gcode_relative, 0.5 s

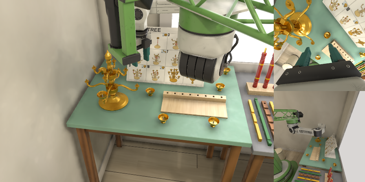R 750 -29 222, 1 0 -100, 25 -97 0, 61. Base. Camera -120 425 765, 73 -36 -59, -47 -88 -4

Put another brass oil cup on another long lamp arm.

G91 G1 X7.1 Y-44.6 Z-125.2 A0.2 B0.4 C4.0 S60.7
